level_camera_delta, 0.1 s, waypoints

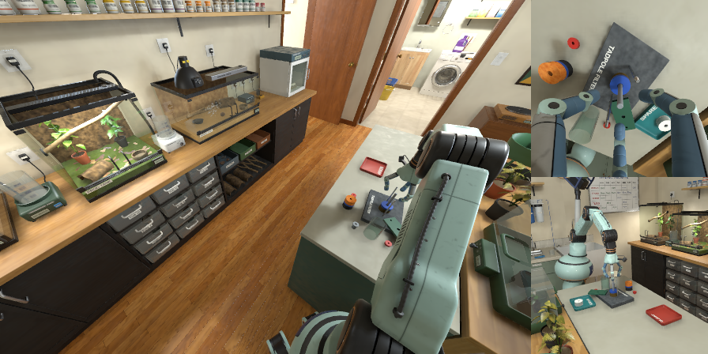R 582 586 522, -1 100 0, 83 1 -55, 63, tips 0 -40 146, 34 20 147, -34 20 146. Base. Camera 739, 0 69 73, 100 0 0

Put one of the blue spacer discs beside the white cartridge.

R500562500500500500501t500500500i501501500m500500500 B500500500
